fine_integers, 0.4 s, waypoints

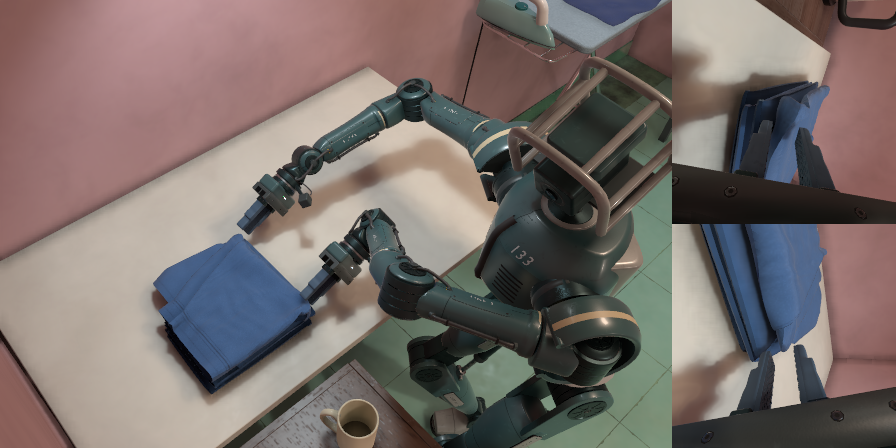R 614 -269 911, 72 54 -44, 35 26 90, 22. L 484 -66 911, 74 51 -43, 36 24 90, 26. Base. Camera 548 736 2107, -9 -64 -77, -99 10 3
61433,-26943,91119,10415,20795,12969,2226,48411,-6583,91058,10737,20436,12868,2618,0,0,0

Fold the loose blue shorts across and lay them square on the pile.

59308,-28490,93519,11239,22421,11092,2226,45922,-8308,93347,11622,22056,11036,2618,-5,-3,0
